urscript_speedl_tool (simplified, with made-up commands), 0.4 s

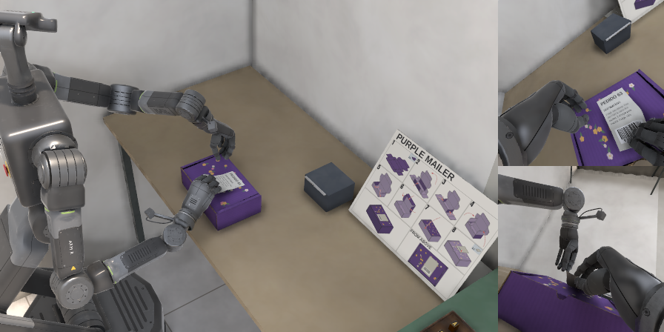R -130 1278 1343, 36 35 86, 32 -92 24, 0, tips 14 41 124, 21 53 125, 4 52 125, -12 48 122, -28 50 110. L -90 1260 1445, -6 98 -17, -85 -14 -51, 11, tips 15 -34 124, 21 -59 125, 4 -60 125, -13 -60 122, -27 -62 109. Base. Camera 2166, 0 67 74, 100 0 0

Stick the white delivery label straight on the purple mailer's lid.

right: speedl(in_tool([-0.002, -0.025, 0.006, 0.00, 0.00, 0.00]), a=5)
right: rq_move(255)
right: set_thumb([0.000, 0.000, 0.000])
right: set_index([0.000, 0.000, 0.000])
right: set_middle([0.000, 0.000, 0.000])
right: set_ring([0.001, -0.003, -0.002])
right: set_little([0.000, -0.003, 0.000])
left: speedl(in_tool([0.000, 0.000, 0.000, 0.00, 0.00, 0.00]), a=5)
left: rq_move(227)
left: set_thumb([0.000, 0.000, 0.000])
left: set_index([0.000, 0.000, 0.000])
left: set_middle([0.000, 0.000, 0.000])
left: set_ring([0.000, 0.000, 0.000])
left: set_little([0.000, 0.000, 0.000])
set_base([0.000, 0.000, 0.000])
